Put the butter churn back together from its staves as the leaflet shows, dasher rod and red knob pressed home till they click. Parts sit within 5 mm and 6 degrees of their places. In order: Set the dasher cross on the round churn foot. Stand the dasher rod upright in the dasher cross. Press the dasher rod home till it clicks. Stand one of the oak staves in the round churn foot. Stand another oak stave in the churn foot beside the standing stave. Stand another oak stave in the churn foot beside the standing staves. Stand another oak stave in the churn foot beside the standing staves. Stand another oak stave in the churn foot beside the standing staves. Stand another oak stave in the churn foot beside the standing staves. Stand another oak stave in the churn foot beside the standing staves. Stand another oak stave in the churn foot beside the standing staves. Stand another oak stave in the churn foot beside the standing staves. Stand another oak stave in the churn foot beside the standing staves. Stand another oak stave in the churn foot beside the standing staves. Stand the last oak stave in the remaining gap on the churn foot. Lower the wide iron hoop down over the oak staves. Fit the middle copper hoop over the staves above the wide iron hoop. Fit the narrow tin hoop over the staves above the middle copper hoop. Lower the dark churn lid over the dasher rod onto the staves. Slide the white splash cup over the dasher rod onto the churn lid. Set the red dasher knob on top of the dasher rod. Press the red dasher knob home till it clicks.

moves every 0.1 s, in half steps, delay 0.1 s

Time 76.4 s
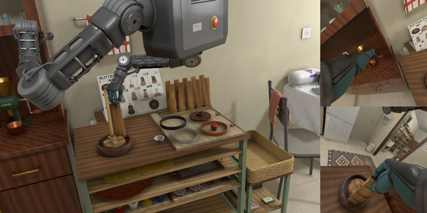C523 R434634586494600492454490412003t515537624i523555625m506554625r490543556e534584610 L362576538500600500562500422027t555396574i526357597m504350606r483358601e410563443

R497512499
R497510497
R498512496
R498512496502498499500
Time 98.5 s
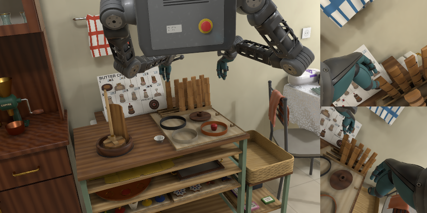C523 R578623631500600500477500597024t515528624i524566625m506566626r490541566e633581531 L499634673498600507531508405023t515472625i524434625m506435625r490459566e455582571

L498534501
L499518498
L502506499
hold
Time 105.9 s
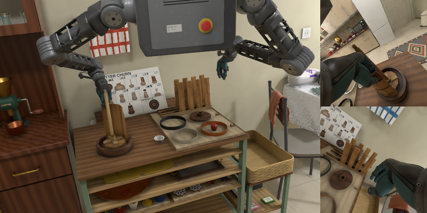C523 R578622631500600500477500597024t515528624i524566625m506566626r490541566e633581531 L418635585504600492449509586002t515462624i524445625m506444625r490457556e385552537

L504512498
L504512498
L501508497501500502500
hold
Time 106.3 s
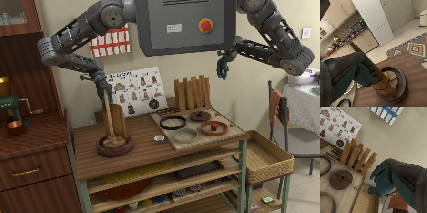C523 R578622631500600500477500597024t515528624i524566625m506566626r490541566e633581531 L418638585503600492450508586002t515462624i524445625m506444625r490457556e385553537

hold
Lt503486495i498507497m499506497
Lt501495498i499502499m500502499
Lt500501500i500499500m500499500
Lt500503500i500497500m500497500
Lt500505500i500495500m500495500
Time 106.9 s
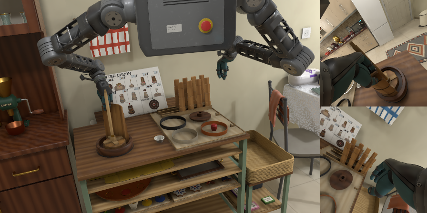C523 R578622631500600500477500597024t515528624i524566625m506566626r490541566e633581531 L418638585503600493450508586004t515463624i524444625m506443625r490457556e385553537

L500500500t500509500i500490500m500491500r500502504
Lt500507500i500492500m500493500r500503506
Li500496500r500502507
Lr500500506
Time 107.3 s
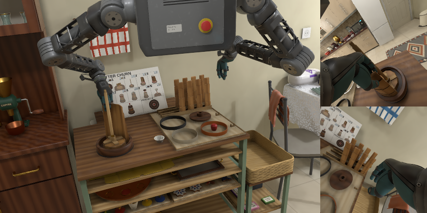C523 R578622631500600500477500597024t515528624i524566625m506566626r490541566e633581531 L418638585503600493450508586022t515472624i524434625m506435625r490460561e385553537

L500488500r500500504
L500466500
L497446508r500500501
L490442522501498497500
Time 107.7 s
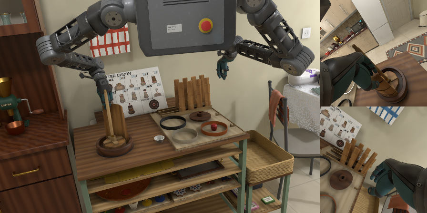C523 R578622631500600500477500597024t515528624i524566625m506566626r490541566e633581531 L418634585502600493450507586023t515473624i524434625m506434625r490460566e385552536

L495452533501492497500
L509468540500480500500
L534484548498464501500
L561494554500446500500
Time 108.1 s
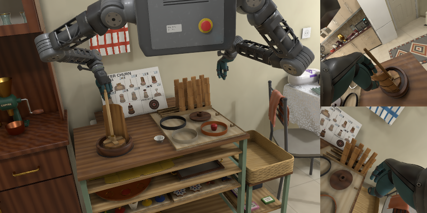C523 R578623631500600500477500597024t515528624i524566625m506566626r490541566e633581531 L419625591503600494442507581023t515473624i524434625m506434625r490460566e384549537

L578500560500434500500
L587500560500428500500
L593502562499424498500
L593502564501424497500e508516503
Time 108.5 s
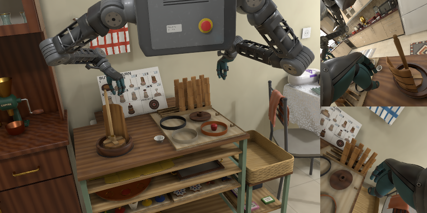C523 R578622631500600500477500597024t515528624i524566625m506566626r490541566e633581531 L435625603506600495412507547023t515473624i524434625m506434625r490460566e387554540

L593502564502424499500
L593500564502424499500
L593500562502424499500
L590502561502426499500
